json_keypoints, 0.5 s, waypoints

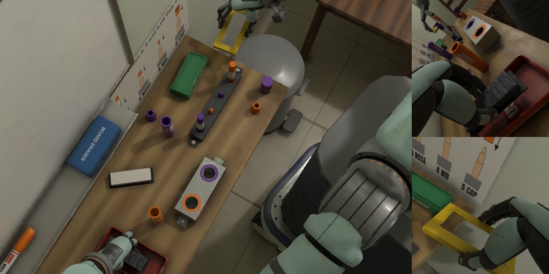R 525 -20 60, -11 36 -93, 94 34 2, 54, tips 12 10 104, 17 77 107, 3 76 105. L 341 551 51, 1 1 -100, -21 98 1, 25, tips 13 -21 104, 18 -59 105, 4 -59 105. Base. Camera 136 516 1234, 21 -23 -95, -74 -67 0
{"right": {"points": [538.9, -63.2, 171.1, 490.6, -32.5, 59.4, 559.8, -7.2, 60.8], "thumb": [12.4, 10.0, 104.4], "index": [17.2, 76.6, 106.5], "middle": [3.3, 76.0, 105.2]}, "left": {"points": [340.4, 550.3, 171.4, 336.4, 573.4, 51.5, 346.0, 529.0, 51.3], "thumb": [13.0, -20.6, 104.4], "index": [18.2, -58.7, 105.0], "middle": [3.9, -58.7, 105.1]}, "base": [0.0, 0.0, 0.000]}

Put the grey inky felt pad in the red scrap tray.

{"right": {"points": [539.0, -63.6, 170.9, 498.0, -30.8, 59.1, 553.0, -10.7, 60.1], "thumb": [12.2, 28.9, 101.5], "index": [17.9, 68.4, 106.5], "middle": [4.1, 64.8, 104.4]}, "left": {"points": [341.6, 551.4, 163.4, 339.7, 567.3, 43.4, 346.5, 536.6, 43.4], "thumb": [13.7, -31.6, 101.7], "index": [17.9, -52.3, 103.1], "middle": [2.9, -54.7, 104.1]}, "base": [0.8, -0.3, -0.001]}
